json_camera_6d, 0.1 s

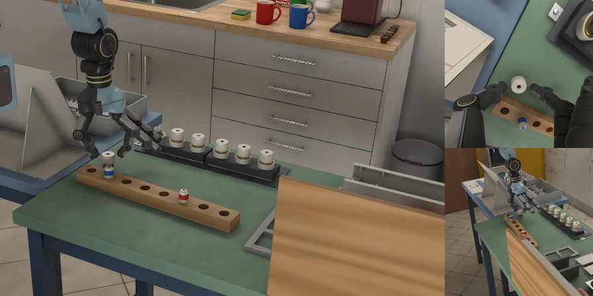R -289 5 1578, 3 90 43, 100 -4 3, 44, tips 0 -35 176, 30 124 157, 0 33 178, -30 125 157. Camera 742, 5 -90 -43
{"arm": {"position": [-0.289, 0.005, 1.578], "rotation": [-0.048, -0.431, 0.901, 0.999, -0.045, 0.032], "gripper": 0.044, "thumb": [0.000, -0.035, 0.176], "index": [0.030, 0.124, 0.157], "middle": [0.000, 0.033, 0.178], "ring": [-0.030, 0.125, 0.157]}}

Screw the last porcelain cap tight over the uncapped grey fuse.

{"arm": {"position": [-0.290, 0.013, 1.582], "rotation": [-0.048, -0.433, 0.900, 0.998, -0.045, 0.031], "gripper": 0.043, "thumb": [0.000, -0.034, 0.176], "index": [0.030, 0.124, 0.158], "middle": [0.000, 0.032, 0.178], "ring": [-0.030, 0.125, 0.157]}}
